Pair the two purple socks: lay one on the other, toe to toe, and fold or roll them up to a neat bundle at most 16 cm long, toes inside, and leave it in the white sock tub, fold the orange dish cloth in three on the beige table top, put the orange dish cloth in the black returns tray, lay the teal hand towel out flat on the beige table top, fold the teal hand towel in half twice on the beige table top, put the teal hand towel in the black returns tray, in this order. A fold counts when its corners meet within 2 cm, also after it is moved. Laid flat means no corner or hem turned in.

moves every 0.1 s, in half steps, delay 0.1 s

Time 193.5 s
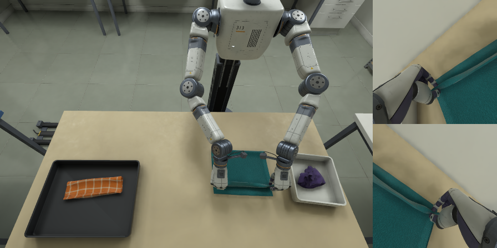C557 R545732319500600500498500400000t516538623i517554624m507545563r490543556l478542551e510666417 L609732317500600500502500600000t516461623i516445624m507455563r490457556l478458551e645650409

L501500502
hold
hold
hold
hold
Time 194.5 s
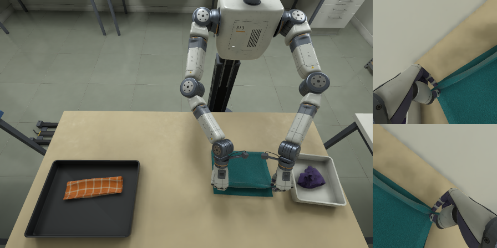C557 R545727317500600500497500400000t516538623i517554624m507545563r490543556l478542551e510665416 L609727315500600500503500600000t516461623i516445624m507455563r490457556l478458551e646648408

R499536492 L500538487500502500500
R501528496 L499528492
hold
hold
hold
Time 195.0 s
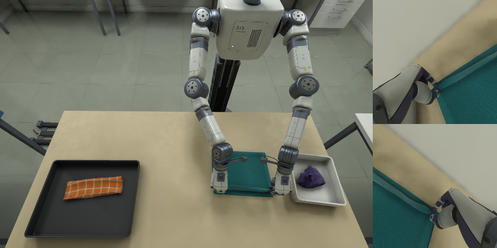C557 R545732316500600500496500400000t516538623i517554624m507545563r490543556l478542551e515664415 L609733313500600500504500600000t516461623i516445624m507455563r490457556l478458551e637652409

hold
hold
R499502498
R499502498
hold
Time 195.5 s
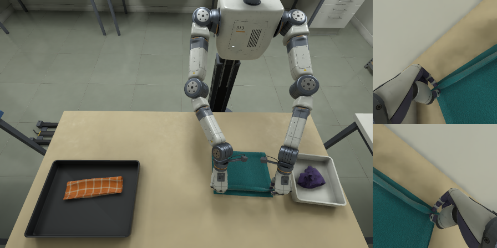C557 R545733316500600500496500400000t516538623i517554624m507545563r490543556l478542551e515664415 L609733313500600500504500600000t516461623i516445624m507455563r490457556l478458551e637652409

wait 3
Ri502488496
Rt501509497i501492498m500500502r500499502l500499501 Lt500491497i501508497m500500502r500501502l500501501
Rt500501499i499501500m500500504r500499503l500499503 Lt499500500i500499500m500501504r500501503l501502505
Rt499495501i498508501m499500507r500498508l501497506 Lt499506501i499494501m500503508r500502508l500501506
Rt499495501i498509501m499499505r500499505l501498507 Lt499507501i499494501m499501508r500502507l501502507
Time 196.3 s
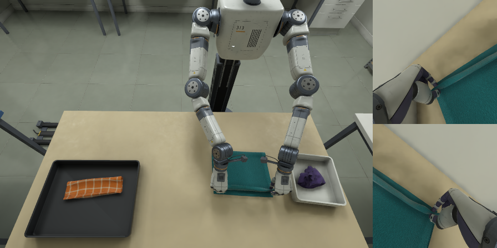C557 R545732316500600500496500400000t515536623i516555624m507544566r490542558l478540553e515664415 L609732313500600500504500600000t516462623i516443624m507456566r490458559l478460554e638652409

Rt500495501i499507501m500500503 Lt499507501i499495501m499500506
Rt500495501i499505501m500500502r500500502 Lt500506501i499496501m500499504r500500502
Rm500500502 Lt501503500r500500502
Rt500498500m500500502r500500502 Li500499500m500500501
Rm500500502
